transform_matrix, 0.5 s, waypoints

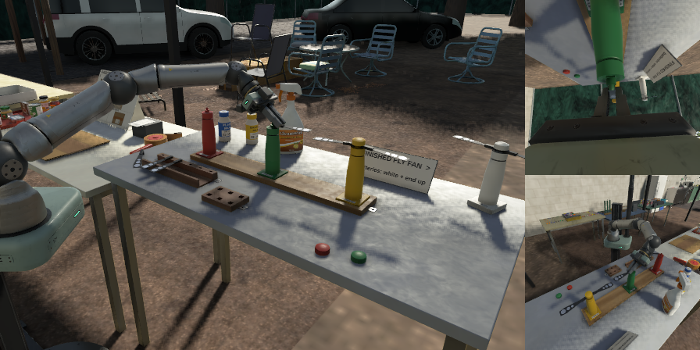R 745 290 200, 63 -49 -60, 62 78 1, 10. Base. Camera 684 -920 566, 1 91 -41, 100 -1 0
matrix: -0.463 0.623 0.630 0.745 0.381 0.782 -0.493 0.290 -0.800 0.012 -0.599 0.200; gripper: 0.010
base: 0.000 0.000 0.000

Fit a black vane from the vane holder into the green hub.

matrix: -0.499 0.622 0.603 0.747 0.385 0.783 -0.489 0.290 -0.776 -0.012 -0.630 0.194; gripper: 0.007
